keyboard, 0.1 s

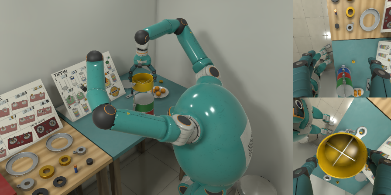R -19 795 1328, 1 100 -2, -99 1 11, 109, tips 0 -64 146, 12 62 147, -12 61 147. L -219 796 1106, -1 100 1, -65 -1 76, 126, tips 0 75 146, 12 -74 147, -12 -74 147. Base. Camera 1945, 0 57 82, 100 0 0

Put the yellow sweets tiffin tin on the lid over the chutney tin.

R> d1 f10 x15
